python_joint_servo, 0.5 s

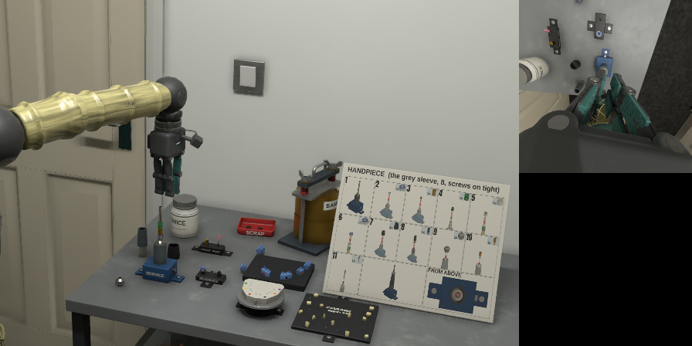R joints 146 45 53 108 -53 -87 84, 641 -227 251, 0 0 -100, -57 -82 0, 11. Torso joints 510. Base. Camera 562 -1902 896, 17 93 -34, 99 -16 5
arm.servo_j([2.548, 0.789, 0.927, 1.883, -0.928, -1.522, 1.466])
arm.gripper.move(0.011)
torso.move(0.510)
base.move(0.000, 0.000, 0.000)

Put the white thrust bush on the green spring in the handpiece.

arm.servo_j([2.534, 0.796, 0.910, 1.914, -0.949, -1.486, 1.479])
arm.gripper.move(0.008)
base.move(0.000, 0.000, 0.001)
